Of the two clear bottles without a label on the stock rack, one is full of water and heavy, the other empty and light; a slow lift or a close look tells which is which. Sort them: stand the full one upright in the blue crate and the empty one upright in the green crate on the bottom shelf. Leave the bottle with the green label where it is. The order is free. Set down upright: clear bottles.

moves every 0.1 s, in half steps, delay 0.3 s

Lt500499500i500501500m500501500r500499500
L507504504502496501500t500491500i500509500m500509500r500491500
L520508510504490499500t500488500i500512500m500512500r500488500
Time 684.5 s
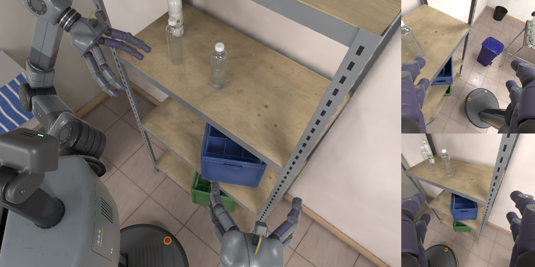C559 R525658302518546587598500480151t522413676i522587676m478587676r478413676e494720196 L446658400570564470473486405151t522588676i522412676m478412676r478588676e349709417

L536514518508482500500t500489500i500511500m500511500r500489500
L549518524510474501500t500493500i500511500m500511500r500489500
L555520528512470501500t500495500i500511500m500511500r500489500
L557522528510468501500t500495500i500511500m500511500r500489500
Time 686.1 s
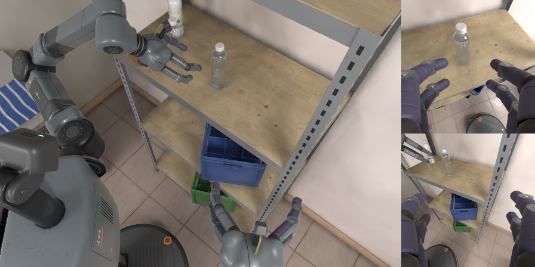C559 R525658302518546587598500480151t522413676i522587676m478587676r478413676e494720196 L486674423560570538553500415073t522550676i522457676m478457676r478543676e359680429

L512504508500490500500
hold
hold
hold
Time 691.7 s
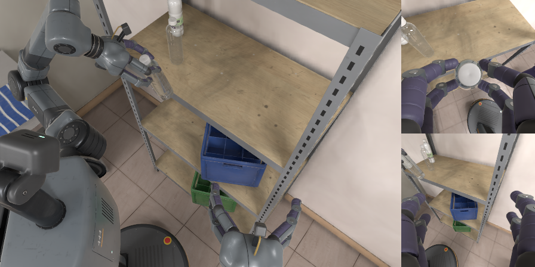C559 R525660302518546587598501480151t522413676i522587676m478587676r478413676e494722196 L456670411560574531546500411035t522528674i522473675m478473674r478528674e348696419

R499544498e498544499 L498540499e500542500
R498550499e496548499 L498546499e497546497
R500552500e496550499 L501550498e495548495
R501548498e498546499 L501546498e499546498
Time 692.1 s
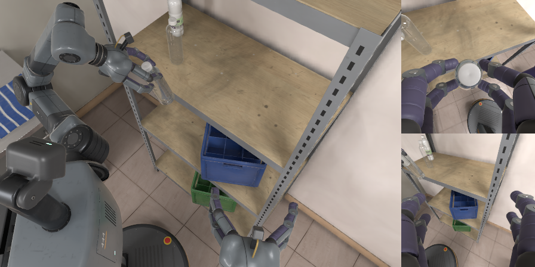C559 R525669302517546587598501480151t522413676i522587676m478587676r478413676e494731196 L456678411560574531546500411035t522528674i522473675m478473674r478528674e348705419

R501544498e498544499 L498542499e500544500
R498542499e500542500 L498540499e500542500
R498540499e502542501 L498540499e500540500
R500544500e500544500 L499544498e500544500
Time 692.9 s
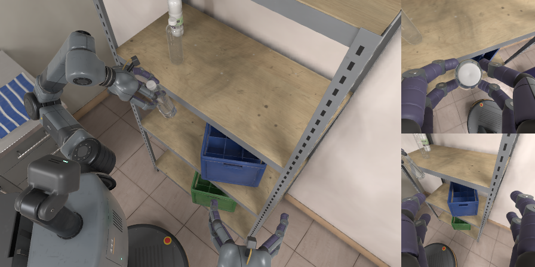C559 R525690302518546587598501480151t522413676i522587676m478587676r478413676e493751195 L456699411560574531546500411035t522528674i522473675m478473674r478528674e347725418

R500540500e500542500 L499540498e501540502
R500542500e500542500 L501540498e502540501
R500542500e500542500 L500538500m500508498e501538502
R500542500e500542500 L498538499e500540500
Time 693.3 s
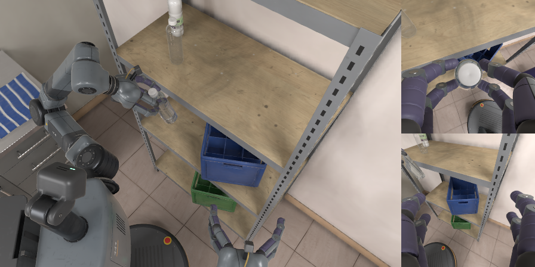C559 R525699302518546587598501480151t522413676i522587676m478587676r478413676e493761195 L456709411560574531546500411035t522528674i522473675m478473674r478528674e347735418

R499540498e501540502 L498538499e501540502
R499540498e501542502 L498540499e501540502
R500542500e500542500 L499540498e502542501
R500542500e498542499 L499540498e500540500
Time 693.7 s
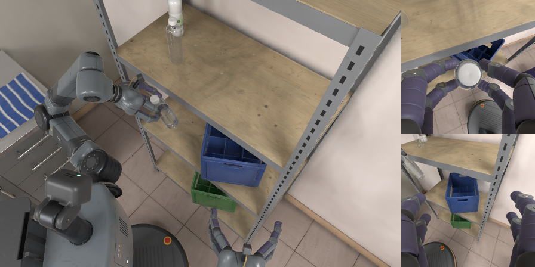C559 R525709302518546587598501480151t522413676i522587676m478587676r478413676e493770195 L456718411560574531546500411035t522528674i522473675m478473674r478528674e347744418

R498540499e500540500 L500536500e500538500
R498538499e502540501 L500536500e501538502
R500542500e500542500 L498540499e501542502
R501544498e498544499 L498542499e500544500
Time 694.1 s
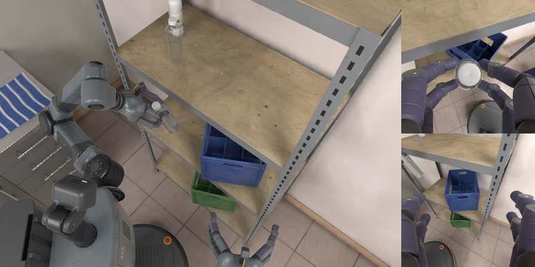C559 R525718302518546587598501480151t522413676i522587676m478587676r478413676e493780195 L456727411560574531546500411035t522528674i522473675m478473674r478528674e347753418

R501540498e500540500 L498538499e500540500
R498538499e502538501 L499536498e501536502
R498542499e500542500 L499540498e502540501
R500542500e500542500 L500540500e502542501
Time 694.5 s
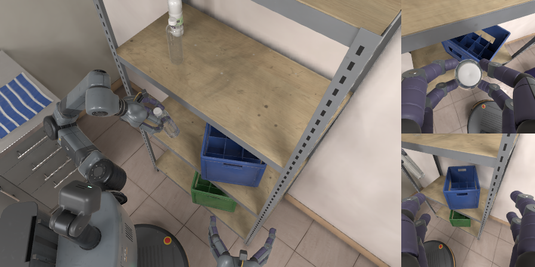C559 R525727302518546587598501480151t522413676i522587676m478587676r478413676e493789195 L456737411560574531546500411035t522528674i522473675m478473674r478528674e347763418

R500540500e500542500 L500540500e500540500
R500538500e501540502 L498536499e501538502
R501534498e503536503 L498530499e505534505
R501526498e505528504 L499524498e506528508
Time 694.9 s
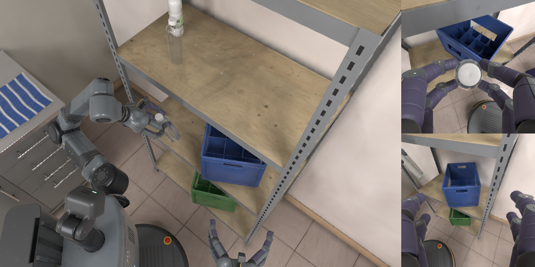C559 R525738302517546587598501480151t522413676i522587676m478587676r478413676e493798195 L456747411560574531546500411035t522528674i522473675m478473674r478528674e347772418

R500518500e504520501 L501516498e505518505
R498510499e502512501 L500508500e502510501
Lt500495499
hold
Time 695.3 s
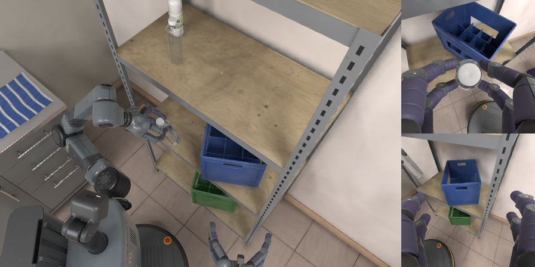C559 R525743302517546587598501480151t522413676i522587676m478587676r478413676e494805196 L456752411560574531546500411035t522528674i522473675m478473674r478528674e348778420

hold
hold
hold
L520500495500496500500t499493498i501511496m501511497r501488497
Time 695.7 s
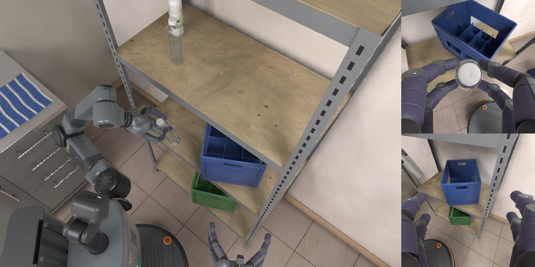C559 R525743302517546587598501480151t522413676i522587676m478587676r478413676e494805196 L456752411560574531546500411035t522528675i522473675m478473674r478528674e348779420

L544500489501494498500t499492497i501513495m501513496r501486496
R502502499 L569500484501492498500r501486496
L584500482501490496500i501513496r501486496
L593506478502486494500t500492498i501513496m501513497r501486496e593442561
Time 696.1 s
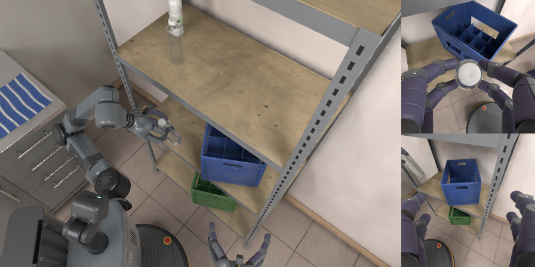C559 R525743302518546587598500480151t522413676i522587676m478587676r478413676e494805196 L461753410559574532548500412035t522527675i522474674m478473674r478527674e351774422

L595510478502484492500m501513497r501486496e614454562
L588514481505486491500e614472552
L579518484505486489500e619496543
L572524487507484489500e622512538
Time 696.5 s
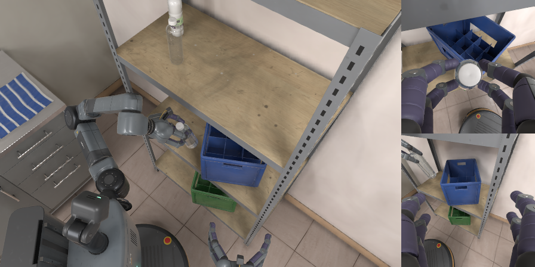C559 R525743302518546587598500480151t522413676i522587676m478587676r478413676e494805196 L481754407557572538557499418034t522527675i522474674m478473674r478527674e371762436

L571532491510484488500e621526527
L568548502514482487500e593530515
L564560516517480484500
L552560523516482486500
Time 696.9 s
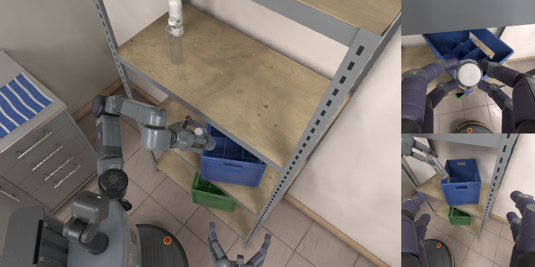C559 R525743302518546587598500480151t522413676i522587676m478587676r478413676e494805196 L498760404557567548566498425034t522527675i522474674m478473675r478527674e398764444

L540552528516484488500
L533546530513486489500
L527542528512488493500
L530546533512488493500
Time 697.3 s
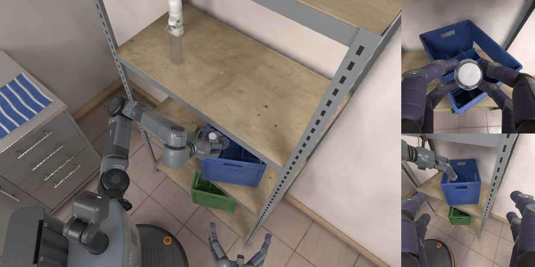C559 R525743302518546587598501480151t522413676i522587676m478587676r478413676e494805196 L511773410555555563576499435034t522527675i522474674m478473675r478527674e409769445

L536554541512486493500
L537558546512488495500
L535554547509490496500
L526542540507492498500
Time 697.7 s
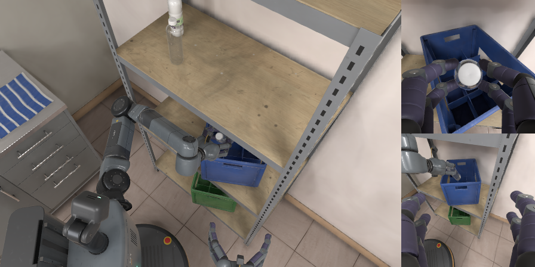C559 R525743302518546587598501480151t522413676i522587676m478587676r478413676e494805196 L520786419550547573583500444034t522527675i522474674m478473674r478527674e412772445

L517528530
L508514517502498499500
hold
hold
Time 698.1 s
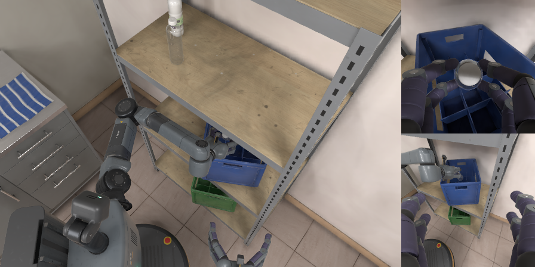C559 R525743302518546587598501480151t522413676i522587676m478587676r478413676e494805196 L525794426547544577585501448034t522527675i522474674m478473674r478527674e414775445

hold
hold
hold
L498496499
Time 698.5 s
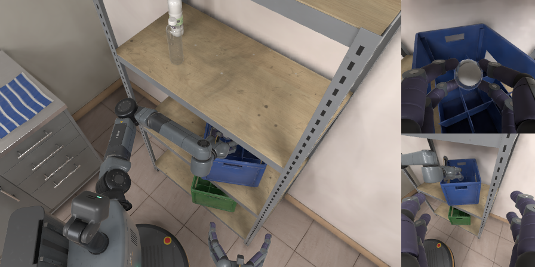C559 R525743302517546587598501480151t522413676i522587676m478587676r478413676e494805196 L525795427546543577585501448034t522527675i522474674m478473674r478527674e413775445

hold
hold
L507508512500498500500
L514522525499498502500
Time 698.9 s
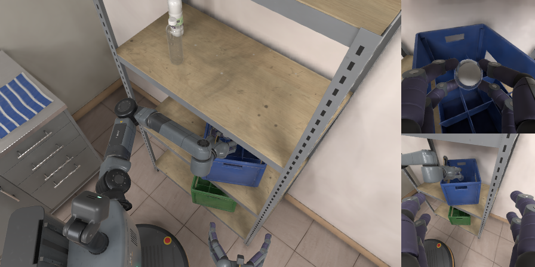C559 R525743302517546587598501480151t522413676i522587676m478587676r478413676e494805196 L525795427547543577585501448034t522527675i522474674m478473674r478527674e413775445

L518530534497500503500
L518530540493500504500
L516528542490502506500
L514526539488504507500
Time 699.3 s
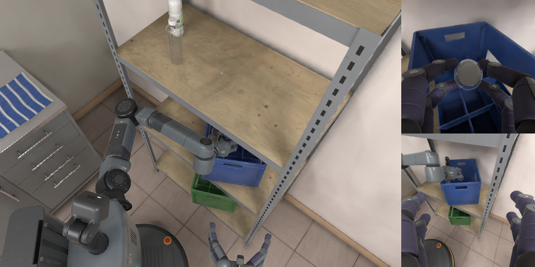C559 R525743302517546587598501480151t522413676i522587676m478587676r478413676e494805196 L528799432545546577586502449034t522527675i522474674m478473674r478527674e413775445

L513522535485504508500
L512516532483504508500
L511512528485506508500
L510510524485506508500
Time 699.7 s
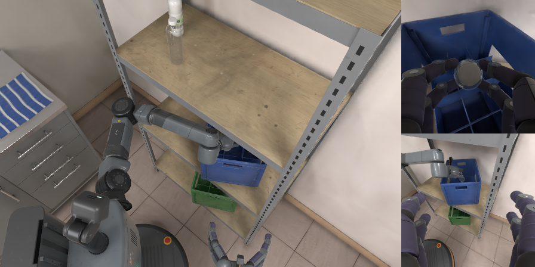C559 R525743302517546587598501480151t522413676i522587676m478587676r478413676e494805196 L531806441543556571585502447034t522527675i522474674m478473675r478527674e409773445

L509510521485504508500
L507508521487504509500
L507506519487506509500
L508506517485506508500
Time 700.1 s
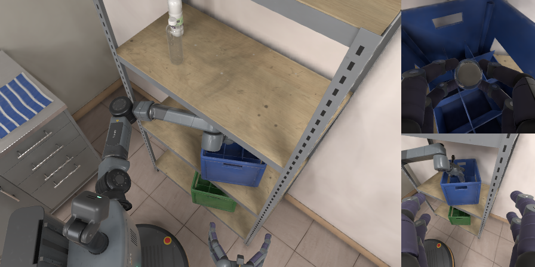C559 R525743302517546587598501480151t522413676i522587676m478587676r478413676e494805196 L534810446541567562583501444034t522527675i522474674m478473675r478527674e408772445

L508508517485506508500
L510510517485506510500
L510512517485506510500
L510516517487506511500
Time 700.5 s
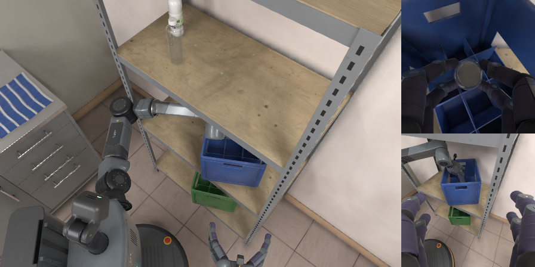C559 R525743302517546587598501480151t522413676i522587676m478587676r478413676e494805196 L536812450538576552580500440034t522527675i522474674m478473675r478527674e409772445

L510524517487506511500
L511532513487506509500
L508536510492504506500
L503532505495502503500
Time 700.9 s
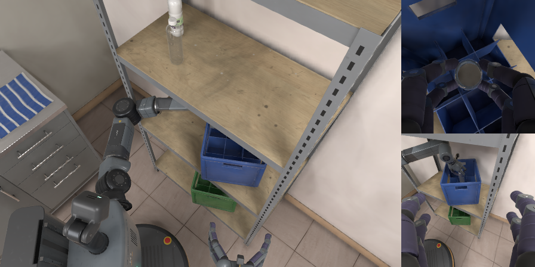C559 R525743302518546587598501480151t522413676i522587676m478587676r478413676e494805196 L538817454533585541577500437034t522527675i522474674m478473675r478527674e412775445

L500524500
L498514499
L498506499
hold
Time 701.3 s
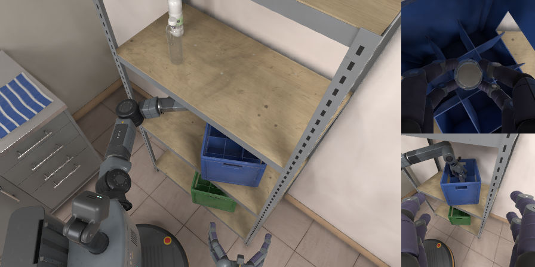C559 R525743302517546587598501480151t522413676i522587676m478587676r478413676e494805196 L539825455531588536576500435034t522527675i522474674m478473675r478527675e413777445

hold
L500508500499500502500t500494498i500509497m500510497r500490497
Lt500498499i500503499m500503499r500496499
Lt500501500i500499500m500499500r500501500
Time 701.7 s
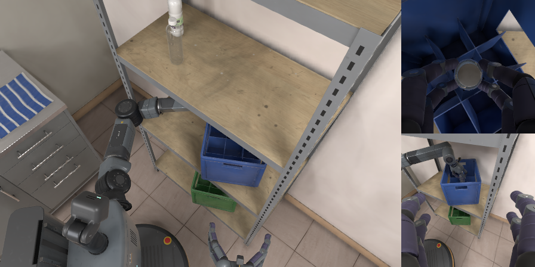C559 R525743302518546587598501480151t522413676i522587676m478587676r478413676e494805196 L539825456532587536576499435034t522527675i522474674m478473675r478527674e413777445

Lt500502500i500498500m500498500r500502500
Lt500503500i500497500m500497500r500503500
Lt500504500i500496500m500496500r500504500
Lt500514501i500486501m500486501r500514501
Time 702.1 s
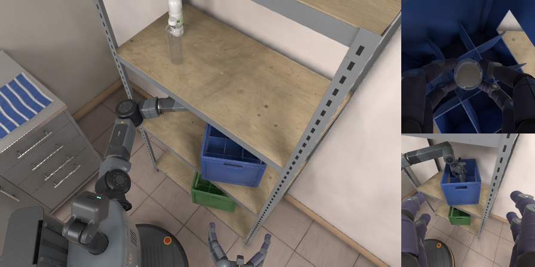C559 R525743302518546587598501480151t522413676i522587676m478587676r478413676e494805196 L539825456532588536576500435038t522529675i522471674m478471675r478529675e413777445

Lt500522501i500478501m500482501r500518501
Lt500515501i500483501r500514501
Lt500506500i500492500
Lt500499500i500499500
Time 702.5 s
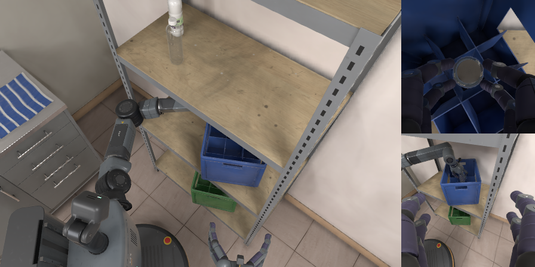C559 R525743302517546587598501480151t522413676i522587676m478587676r478413676e494805196 L539826456531588536576500435074t522547676i522454676m478456676r478544676e413777445

Li500501500
L499496498r500501500
L492480490502500499500
L487464480505500497500
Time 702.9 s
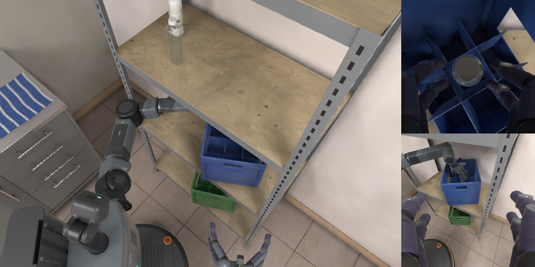C559 R525743302517546587598501480151t522413676i522587676m478587676r478413676e494805196 L539826455531588536576500435079t522549676i522451676m478452676r478548676e413777445

L485456471508498492500
L487458465514496487500
L489468464519496484500
L491476464521496483500
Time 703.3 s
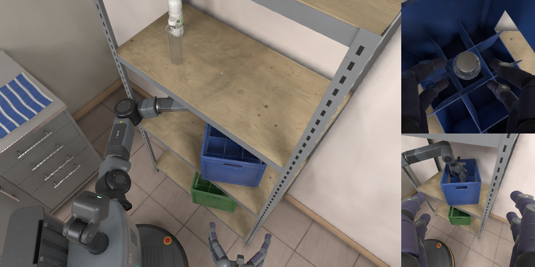C559 R525743302517546587598501480151t522413676i522587676m478587676r478413676e494805196 L536818451535584541577500436078t522549676i522451676m478452676r478548676e411774445

L494480461522494481500
L493476457524494480500
L486466444527494478500
L480456436524494480500
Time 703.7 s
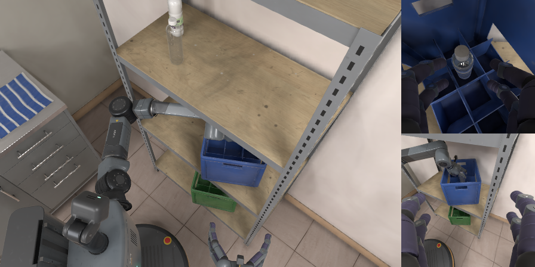C559 R525743302517546587598501480151t522413676i522587676m478587676r478413676e494805196 L535813444543573554579499438078t522549676i522451676m478452676r478548676e407772445

L476450435516494486500
L471448440510496492500
L467450445
L464450449
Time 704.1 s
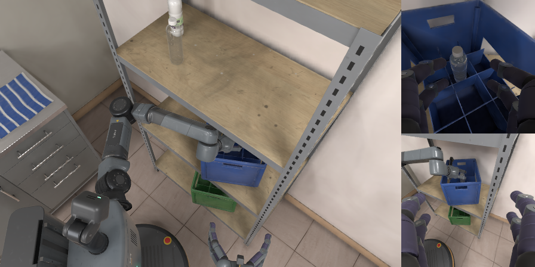C559 R525743302517546587598501480151t522413676i522587676m478587676r478413676e494805196 L531803431550556567581498442078t522549676i522451676m478452676r478548676e409773445

L459448447497502503500
L451448445492506508500
L440444446489508511500
L434444453488510513500
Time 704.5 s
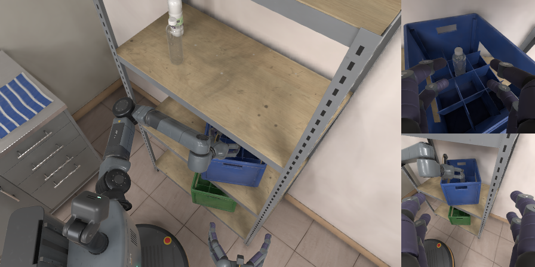C559 R525743302517546587598501480151t522413676i522587676m478587676r478413676e494805196 L523792419550554567581498441078t522549676i522451676m478452676r478548676e412773445

L435448464488512513500
L441452473486512513500
L441448480486514515500
L436440484486516515500e450472494
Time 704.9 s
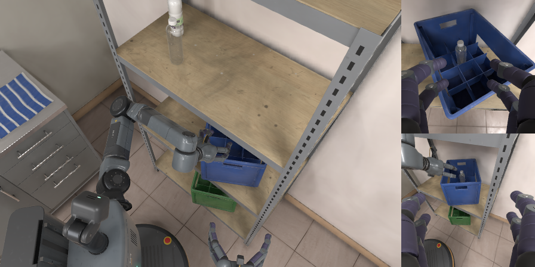C559 R525743302517546587598501480151t522413676i522587676m478587676r478413676e494805196 L509780408551563559576499435078t522549676i522451676m478452676r478548676e408769445

L430430491489516511500
L424422498492518508500
L425420502499514502500
L428420507504510495500e396476465
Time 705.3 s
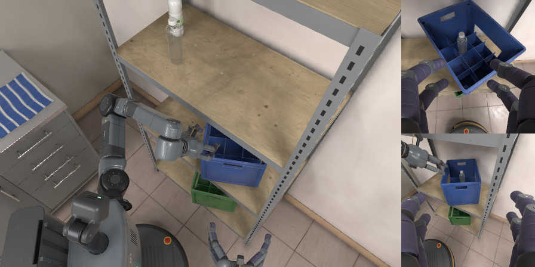C559 R525743302517546587598501480151t522413676i522587676m478587676r478413676e494805196 L493766404551573546567500426078t522549676i522451676m478452676r478548676e395763443

L432420512507508489500e375476449
L433416517510506486500e394492448
L440414523511502484500e414498449
L450414532511498484500e435502459
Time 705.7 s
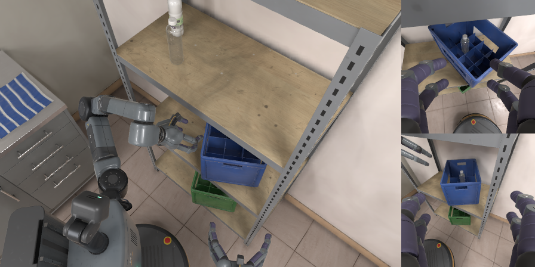C559 R525743302517546587598501480151t522413676i522587676m478587676r478413676e494805196 L480750405557569544562500422078t522549676i522451676m478452676r478548676e372757435

L458414540512496485500
L465414544512492487500
L474414551509488490500e467468468
L480414557506486493500e465452461
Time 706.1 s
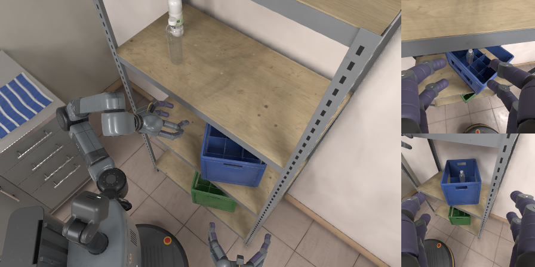C559 R525743302517546587598501480151t522413676i522587676m478587676r478413676e494805196 L468731412564558550562499422078t522549676i522451676m478452676r478548676e358758427

L482414557503484497500
L490416559500482500500
L495418565499480504500
L495418565494478507500
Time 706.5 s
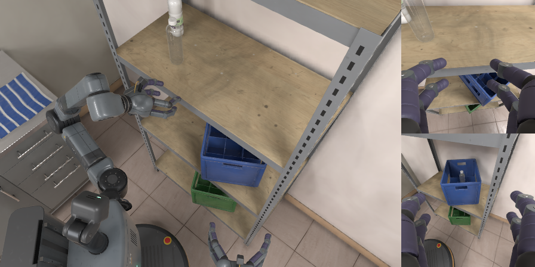C559 R525743302518546587598500480151t522413676i522587676m478587676r478413676e494805196 L463711424561552559570499428078t522549676i522451676m478452676r478548676e353749421

L493416562492476508500
L496418561490474508500
L498424560487474509500e544412467
L497432555485476508500e552422471
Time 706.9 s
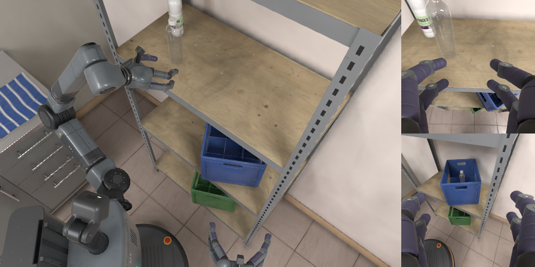C559 R525743302518546587598500480151t522413676i522587676m478587676r478413676e494805196 L461693439548559565580500441078t522548676i522451676m478452676r478548676e357730414

L498448543488480507500
L498464531493486504500
L498482516498492501500
hold
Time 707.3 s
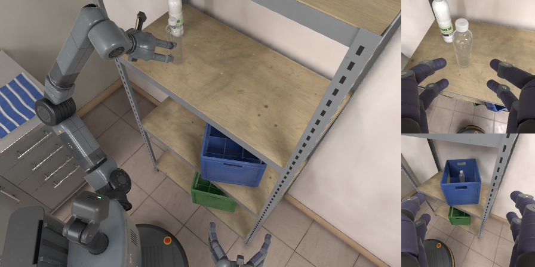C559 R525743302518546587598501480151t522413676i522587676m478587676r478413676e494805196 L460678450533569565589500455078t522549676i522451676m478452676r478548676e367712407

L499500502
hold
hold
hold
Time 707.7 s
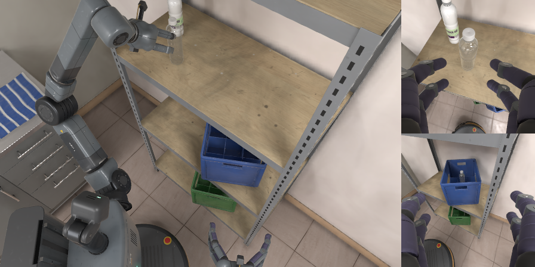C559 R525743302518546587598500480151t522413676i522587676m478587676r478413676e494805196 L459676452530570565591500458078t522549676i522451676m478452676r478548676e370709405

hold
L499502502
hold
hold
hold
